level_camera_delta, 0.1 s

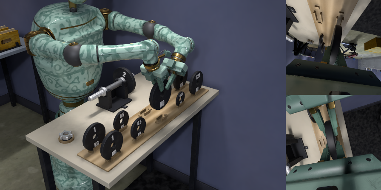R 57 640 1253, 22 94 27, 77 0 -64, 18. L 85 650 1287, -46 70 -55, 77 0 -64, 18. Base. Camera 809, -1 48 88, 100 2 0

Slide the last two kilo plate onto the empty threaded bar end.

R481468515499511501482 L485469511498511501482 B500500500
